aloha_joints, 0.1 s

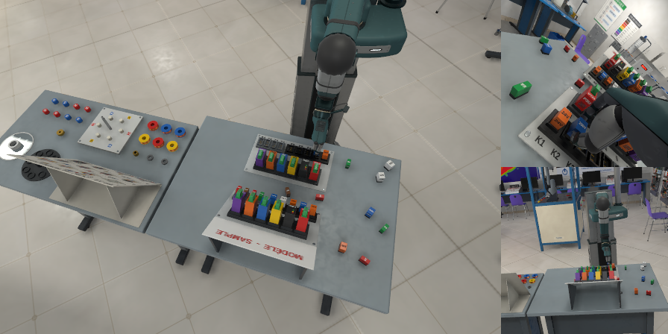R joints 11 81 137 -81 0, 339 -39 59, 9 -2 -100, 98 -19 9, 12, tips 16 27 124, 17 63 125, 7 45 63. Torso joints 858. Base. Camera 1026 -186 1044, -51 -10 -86, -11 99 -5
[0.192, 1.417, 2.397, -1.407, 0.003, 0.13, 0.016, 0.027, 0.124, 0.017, 0.063, 0.125, 0.007, 0.045, 0.063, 0.858, 0.000, 0.000, 0.000]

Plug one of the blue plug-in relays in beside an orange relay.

[0.193, 1.425, 2.388, -1.407, 0.001, 0.00, 0.018, 0.047, 0.118, 0.019, 0.044, 0.118, 0.007, 0.045, 0.063, 0.858, 0.000, 0.000, 0.000]
